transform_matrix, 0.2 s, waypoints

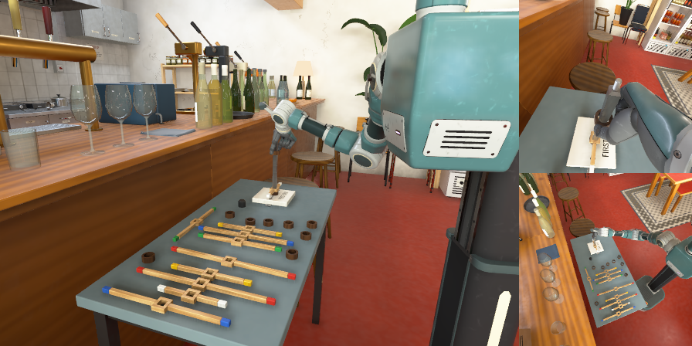R 368 -691 941, 37 -21 -91, -45 -89 2, 18, tips 17 24 124, 15 69 125, 7 45 63, -10 43 56, -22 42 51. Base. Camera 264 592 1215, 13 -95 -28, -99 -13 1
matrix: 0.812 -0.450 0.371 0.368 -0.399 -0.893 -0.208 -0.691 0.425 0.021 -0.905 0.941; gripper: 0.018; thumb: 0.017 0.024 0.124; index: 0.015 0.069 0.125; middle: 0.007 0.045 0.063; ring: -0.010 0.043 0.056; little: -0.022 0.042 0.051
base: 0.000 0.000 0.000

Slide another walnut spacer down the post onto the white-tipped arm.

matrix: 0.812 -0.450 0.372 0.367 -0.399 -0.893 -0.209 -0.691 0.426 0.021 -0.904 0.896; gripper: 0.002; thumb: 0.018 0.040 0.120; index: 0.017 0.054 0.121; middle: 0.007 0.044 0.063; ring: -0.010 0.044 0.056; little: -0.021 0.041 0.051
